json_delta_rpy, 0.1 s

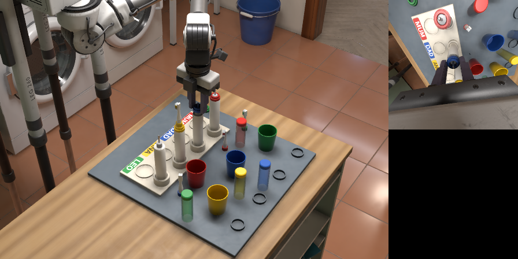R 642 21 182, 0 1 -100, 100 -2 0, 29. Base. Camera 1347 -955 1151, -45 61 -66, 81 59 -1

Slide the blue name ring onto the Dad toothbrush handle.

{"arm": {"position": {"x": -0.1, "y": 0.2, "z": -3.9}, "grip": 0.22}}
